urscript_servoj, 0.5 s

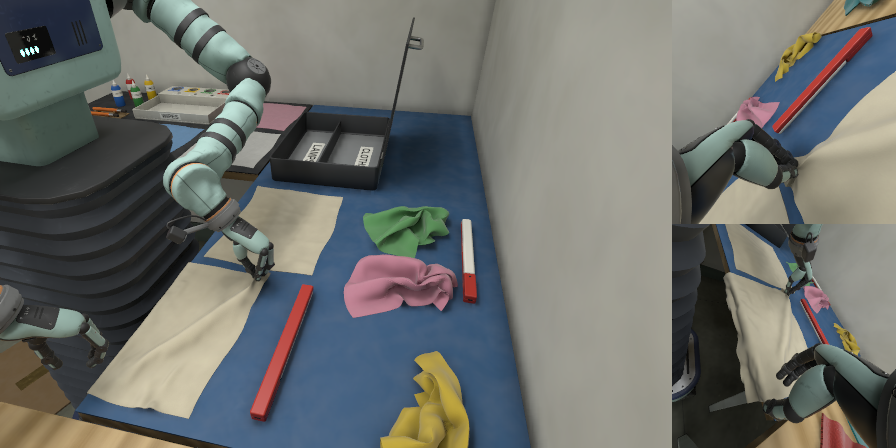R joints -4 81 -50 131 26 -38 52, 220 -292 54, -9 -6 -99, 83 55 -11, 30, tips 12 19 105, 18 60 105, 3 61 105. L joints 54 13 -90 88 42 -97 132, 386 -42 28, 3 0 -100, -100 -3 -3, 0, tips 12 -33 104, 18 -39 105, 6 -38 105. Torso joints 356. Base. Camera 662 -528 527, -21 79 -58, 97 25 0
servoj([-0.0726, 1.4120, -0.8769, 2.2938, 0.4554, -0.6704, 0.9077]) # right
rq_move(161) # right
set_thumb([0.012, 0.019, 0.105]) # right
set_index([0.018, 0.060, 0.105]) # right
set_middle([0.003, 0.061, 0.105]) # right
servoj([0.9511, 0.2267, -1.5686, 1.5444, 0.7400, -1.6873, 2.3126]) # left
rq_move(255) # left
set_thumb([0.012, -0.033, 0.104]) # left
set_index([0.018, -0.039, 0.105]) # left
set_middle([0.006, -0.038, 0.105]) # left
set_torso([0.356])
set_base([0.000, 0.000, 0.0000])

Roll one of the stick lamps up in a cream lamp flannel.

servoj([0.0160, 1.2885, -0.7961, 2.2309, 0.5467, -0.8394, 1.0599]) # right
rq_move(160) # right
set_thumb([0.013, 0.018, 0.105]) # right
set_thumb([0.015, -0.053, 0.095]) # left
set_index([0.016, -0.026, 0.098]) # left
set_middle([0.004, -0.032, 0.102]) # left
